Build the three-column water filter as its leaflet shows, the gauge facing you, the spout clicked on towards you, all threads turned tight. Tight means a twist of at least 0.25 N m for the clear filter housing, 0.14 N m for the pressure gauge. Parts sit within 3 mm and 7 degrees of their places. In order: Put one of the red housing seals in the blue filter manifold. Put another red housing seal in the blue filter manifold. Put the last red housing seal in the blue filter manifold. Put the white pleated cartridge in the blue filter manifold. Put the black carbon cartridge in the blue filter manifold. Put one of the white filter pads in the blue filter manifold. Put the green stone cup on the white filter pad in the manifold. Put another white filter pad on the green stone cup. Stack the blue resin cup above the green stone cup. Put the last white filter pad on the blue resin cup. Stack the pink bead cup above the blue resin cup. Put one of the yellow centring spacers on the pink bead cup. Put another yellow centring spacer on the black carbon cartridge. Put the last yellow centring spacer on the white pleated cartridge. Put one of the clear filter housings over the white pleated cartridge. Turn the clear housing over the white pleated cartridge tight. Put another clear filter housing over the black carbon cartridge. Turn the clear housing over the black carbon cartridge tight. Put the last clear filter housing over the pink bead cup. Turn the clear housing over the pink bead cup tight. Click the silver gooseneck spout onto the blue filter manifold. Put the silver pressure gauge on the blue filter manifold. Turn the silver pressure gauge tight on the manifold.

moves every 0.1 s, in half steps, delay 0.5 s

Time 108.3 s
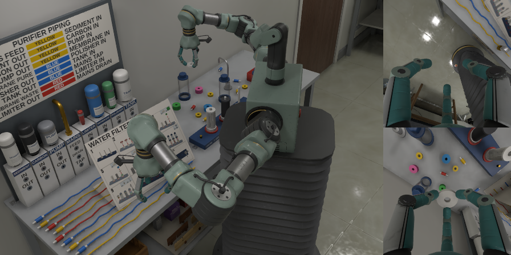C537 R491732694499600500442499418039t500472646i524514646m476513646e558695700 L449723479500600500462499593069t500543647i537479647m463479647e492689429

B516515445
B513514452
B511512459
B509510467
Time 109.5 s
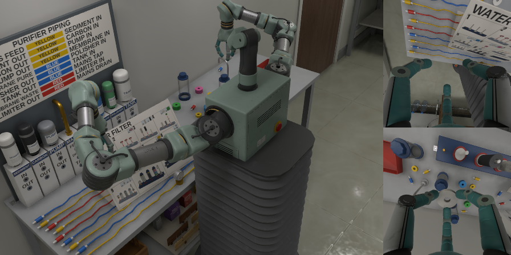C537 R531732704499600500414499449039t500472646i524514646m476513646e595695683 L405723524500600500503500600069t500543647i537479647m463479647e425689461

R508510484500492500500
R518522464500482500500
R530536443500466500500
R536544431500450500500
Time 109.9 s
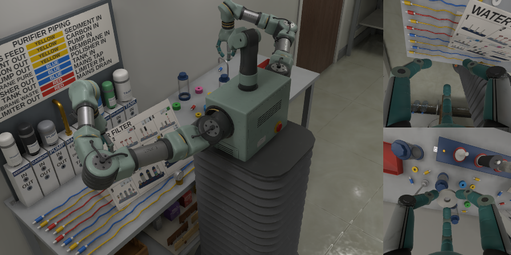C537 R531732704499600500414499449039t500472646i524514646m476513646e595695683 L406723524500600501503499600069t500543647i537479647m463479647e425689461

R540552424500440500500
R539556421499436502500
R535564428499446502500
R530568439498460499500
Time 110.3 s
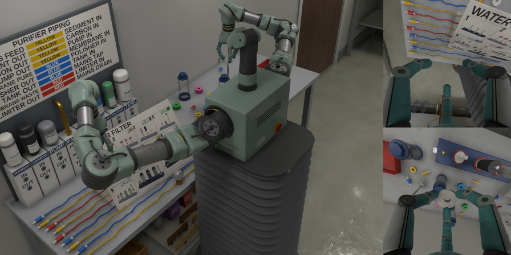C537 R533736699500600500420500440039t500472646i524514646m476513646e599698681 L405723524500600500503500600069t500543647i537479647m463479647e425689461

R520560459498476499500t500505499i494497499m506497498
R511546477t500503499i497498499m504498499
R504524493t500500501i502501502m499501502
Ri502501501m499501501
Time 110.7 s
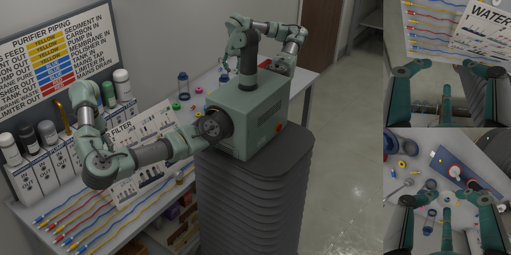C537 R540746685499600500447500415037t500473646i523513646m477513646e609702678 L406723524500600501503500600069t500543647i537479647m463479647e425689461

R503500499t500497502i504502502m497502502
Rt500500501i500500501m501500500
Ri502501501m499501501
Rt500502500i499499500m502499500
